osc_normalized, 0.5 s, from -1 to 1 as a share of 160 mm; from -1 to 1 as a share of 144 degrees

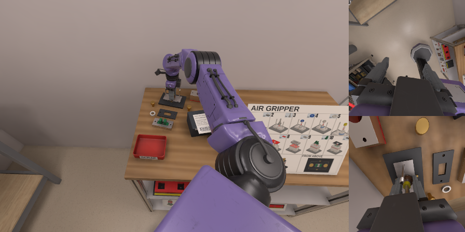R 549 -584 48, 0 0 -100, -42 91 0, 31. L 403 427 509, 0 0 -100, 0 -100 0, 94. Base. Head -50 49. Camera 100 -60 670, 41 -50 -76, -77 -64 0

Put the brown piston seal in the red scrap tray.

[-0.045, 0.106, 0.480, 0.000, 0.000, 0.000, 0.54, 0.000, 0.000, 0.000, 0.000, 0.000, 0.000, -1.00, 0.000, 0.000, 0.000, 0.000, 0.000]
